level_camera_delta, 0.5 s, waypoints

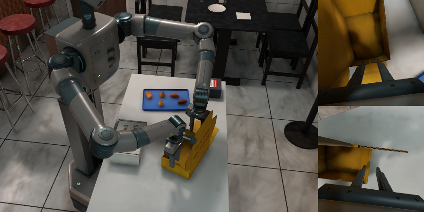R 82 1266 979, 1 100 1, -52 1 -85, 39. L 209 1287 1200, -1 100 0, -84 -1 54, 46. Base. Camera 1371, 0 67 74, 100 0 0

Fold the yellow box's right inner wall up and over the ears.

R516521524500500500517 L501512503500500499501 B500500500
